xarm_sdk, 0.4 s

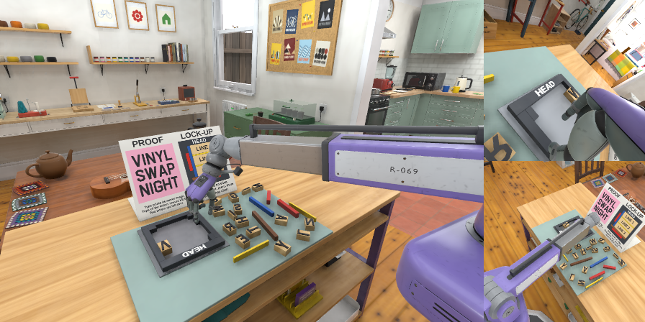R 620 412 76, 2 -4 -100, -36 93 -5, 22, tips 15 19 122, 16 76 123, 6 36 87, -8 32 79, -18 32 71. Base. Camera -47 597 550, 83 -40 -38, -43 -90 1
arm.set_servo_cartesian([619.8, 411.9, 75.7, -177.2, 0.4, -158.8])
arm.set_gripper_position(201)
arm.move_thumb(15.3, 19.0, 122.2)
arm.move_index(15.6, 75.9, 123.2)
arm.move_middle(6.3, 36.0, 87.3)
arm.move_ring(-8.4, 31.6, 78.5)
arm.move_little(-18.4, 31.9, 70.5)
base.move(0.0, 0.0, 0.0)

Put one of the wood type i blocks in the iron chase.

arm.set_servo_cartesian([640.8, 347.5, 75.0, -176.0, -0.6, -110.3])
arm.set_gripper_position(197)
arm.move_thumb(15.3, 19.4, 122.2)
arm.move_index(15.5, 75.9, 123.1)
arm.move_middle(5.7, 36.2, 86.6)
arm.move_ring(-8.2, 31.3, 78.2)
arm.move_little(-17.7, 32.9, 70.7)
base.move(0.1, 0.3, 0.0)
